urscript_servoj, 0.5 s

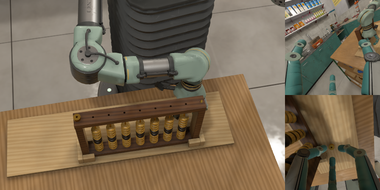R joints 79 23 -92 103 -136 104 107, 468 -62 876, 3 0 -100, -52 85 -2, 35, tips 0 -25 147, 22 13 147, -22 12 147. L joints 16 35 35 119 -110 95 -149, 463 328 1140, 67 -74 -7, -74 -67 -4, 142, tips 0 82 147, 71 -41 147, -71 -41 147. Torso joints 383. Camera 1042 -401 2013, -50 17 -85, 31 95 0
servoj([1.3810, 0.3975, -1.6121, 1.7925, -2.3684, 1.8068, 1.8620]) # right
rq_move(193) # right
set_thumb([0.000, -0.025, 0.147]) # right
set_index([0.022, 0.013, 0.147]) # right
set_middle([-0.022, 0.012, 0.147]) # right
servoj([0.2719, 0.6140, 0.6080, 2.0691, -1.9145, 1.6529, -2.6056]) # left
rq_move(0) # left
set_thumb([0.000, 0.082, 0.147]) # left
set_index([0.071, -0.041, 0.147]) # left
set_middle([-0.071, -0.041, 0.147]) # left
set_torso([0.383])

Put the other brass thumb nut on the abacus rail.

servoj([1.3438, 0.3941, -1.6287, 1.7781, -2.4021, 1.7762, 1.8734]) # right
set_thumb([0.000, -0.025, 0.146]) # right
set_index([0.021, 0.012, 0.147]) # right
